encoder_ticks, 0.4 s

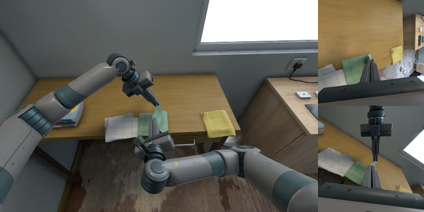R joints 38 15 -89 129 -35 -109 -128, 516 -1 948, 94 -1 -33, 13 -92 37, 2. L joints 59 23 -61 91 78 -78 57, 634 -15 937, 0 -53 -85, 0 -85 53, 3. Torso joints 766. Base. Head -3 49. Camera 134 -3 1488, 66 -3 -75, -5 -100 0
2476,2222,1038,3516,1646,803,595,2,2721,2313,1358,3088,2939,1165,2697,3,766,0,0,2048,2015,2603

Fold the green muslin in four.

2454,2176,1030,3444,1627,830,402,0,2651,2367,1408,3087,2994,1237,2598,5,766,0,0,2048,2015,2603
